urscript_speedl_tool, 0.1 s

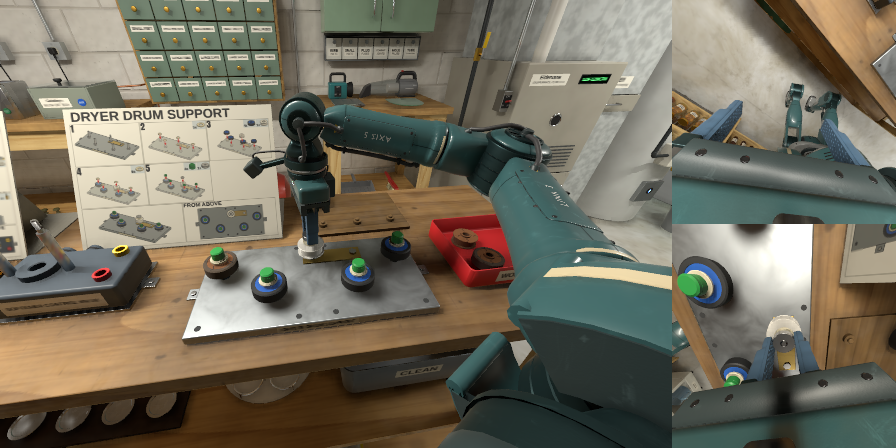R -49 299 408, -1 100 0, -30 0 95, 28. L -385 77 -25, 0 100 -1, 80 1 60, 110. Base. Head -37 34. Camera 379, 0 56 83, 100 0 0

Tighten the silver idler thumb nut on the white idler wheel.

speedl(in_tool([0.000, 0.000, 0.000, 0.00, 0.00, 0.00]), a=5) # right
rq_move(155) # right
speedl(in_tool([0.000, 0.000, 0.000, 0.00, 0.00, 0.00]), a=5) # left
rq_move(0) # left
set_base([0.000, 0.000, 0.00])
set_head([0.00, 0.00])
